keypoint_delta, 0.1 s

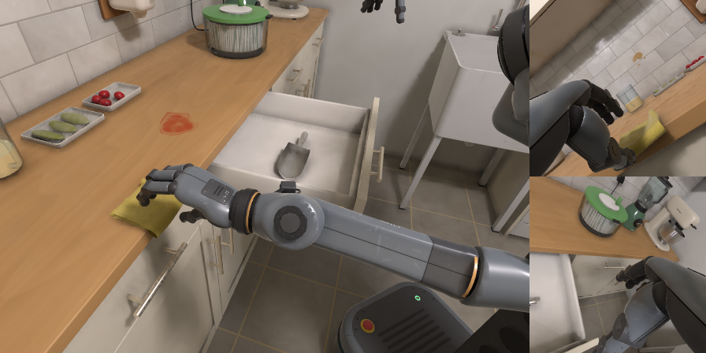R 308 177 875, 0 100 0, -44 0 90, 96, tips 17 -13 122, 29 106 124, 6 107 125, -18 107 121. L -142 373 372, -69 68 24, 65 73 -22, 50, tips 17 -14 124, 27 -80 124, 6 -80 125, -16 -80 121. Camera 570, 2 64 77, 100 -3 0

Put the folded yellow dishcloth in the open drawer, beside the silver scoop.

R500500500 L511537497474482508485461505t500499500i500500500m500501500r500500500
